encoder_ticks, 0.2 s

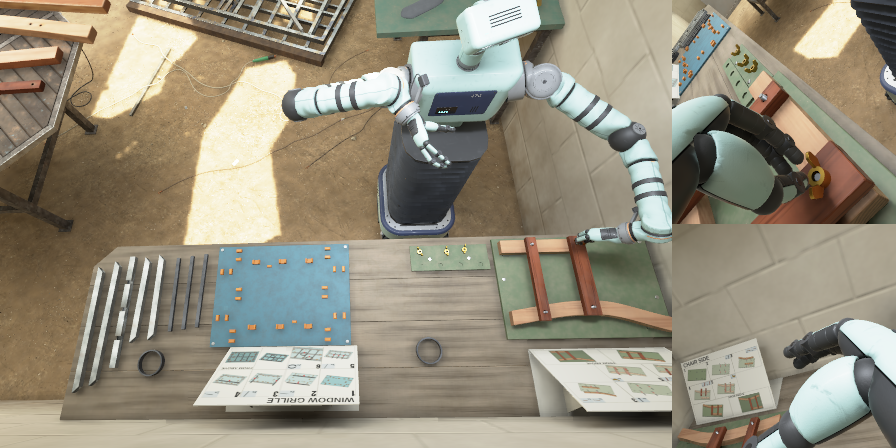R joints 75 90 -16 138 -114 66 -70, 376 -116 1336, 23 91 -34, 97 -25 -1, 81, tips 13 -10 103, 18 89 104, 3 90 105. L joints 57 68 -45 62 152 -109 -56, 511 390 954, 0 0 -100, 7 100 0, 6, tips 13 -33 103, 19 -51 105, 5 -50 104. Torso joints 263. Base. Camera 879 -361 2136, -36 -4 -93, 1 100 -5
2896,3071,1865,3620,749,2796,1247,81,13,-10,103,18,89,104,3,90,105,2700,2820,1535,2756,3780,810,1411,6,13,-33,103,19,-51,105,5,-50,104,263,0,0,2048

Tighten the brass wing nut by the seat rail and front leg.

2896,3071,1865,3620,748,2796,1247,81,13,-10,103,18,89,104,3,90,105,2607,2906,1572,2903,3676,1067,1536,14,13,-26,104,20,-53,106,5,-52,105,263,0,0,2048
